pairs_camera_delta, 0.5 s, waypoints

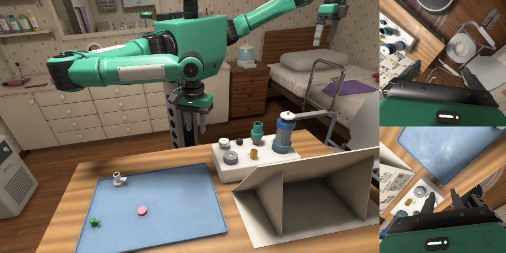R 21 5 669, 8 84 53, -90 -17 40, 40. L 517 -333 764, 8 84 53, 78 -38 49, 110. Base. Camera 579, -8 -84 -53

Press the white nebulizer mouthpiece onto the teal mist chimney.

R: position x=-168 y=+71 z=+23 rotation rx=+1.7 ry=+17.5 rz=+11.1 grip=-3 | L: position x=+0 y=+0 z=+0 rotation rx=-0.1 ry=+0.0 rz=-0.1 | base forward=+0 left=+0 turn_left=+0.0
